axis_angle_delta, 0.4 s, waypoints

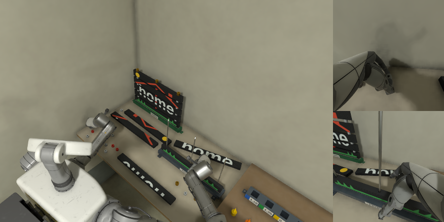R 662 -239 112, 7 46 -88, 99 -13 1, 72, tips 9 -10 133, 16 109 135, 6 47 80, -11 43 71. L 598 513 17, 38 15 -91, 36 -93 0, 4, tips 17 -36 122, 19 -66 124, 7 -47 71, -11 -44 63. Base. Camera -131 -519 1270, 62 39 -68, 56 -83 4

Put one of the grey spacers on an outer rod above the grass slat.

right position: -0.1 0.0 0.0; rotation: -0.18 0.97 -0.18 0.1; gripper: 7.2; thumb: 0.0 0.0 0.0; index: 0.0 0.4 -0.2; middle: 0.0 0.0 0.0; ring: 0.0 0.0 0.0
left position: 1.2 -6.3 5.0; rotation: 0.01 0.00 -1.00 15.5; gripper: 0.0; thumb: 0.0 -0.2 0.0; index: 0.0 0.3 -0.1; middle: 0.0 0.0 0.1; ring: 0.0 0.0 0.2
base: 0.0 0.0 0.0
